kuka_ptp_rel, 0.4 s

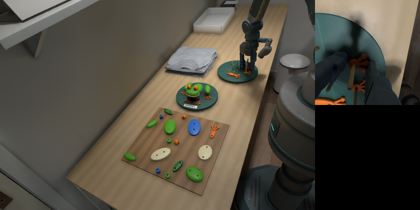R joints 59 48 110 -8 27 -119, 269 -425 33, -10 4 -99, -92 39 10, 40. Torso joints 268. Base. Camera 302 673 748, 38 -65 -66, -92 -35 -18

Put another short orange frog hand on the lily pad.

PTP_REL {A1 0.22, A2 -1.48, A3 0.75, A4 0.17, A5 0.69, A6 -0.41}
GRIP(50.5)
